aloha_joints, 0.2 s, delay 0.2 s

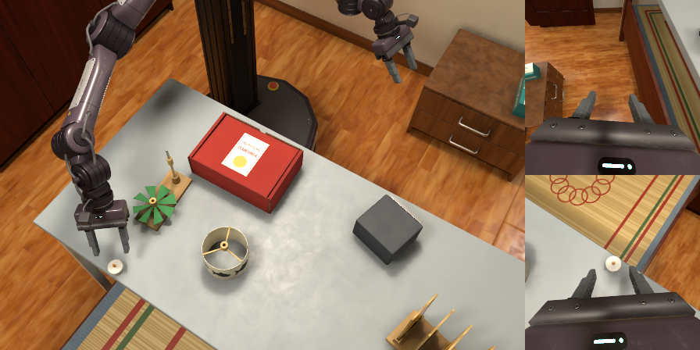R joints -16 52 42 56 -51 -27 54, 345 -781 65, 40 -32 -86, -63 -78 0, 60. L joints -7 0 -25 111 37 -60 -16, 514 120 97, 64 0 -76, 0 -100 0, 60. Torso joints 776. Base. Camera 944 -828 1205, -37 34 -87, 70 71 -2
[-0.130, 0.006, -0.428, 1.932, 0.652, -1.052, -0.282, 0.55, -0.276, 0.907, 0.740, 0.985, -0.882, -0.476, 0.942, 0.55, 0.776, 0.000, 0.000, 0.000]

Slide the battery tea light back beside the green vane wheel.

[-0.131, 0.006, -0.428, 1.933, 0.651, -1.051, -0.282, 0.55, -0.072, 0.933, 0.551, 0.735, -0.771, -0.402, 0.813, 0.55, 0.776, 0.000, 0.000, 0.000]
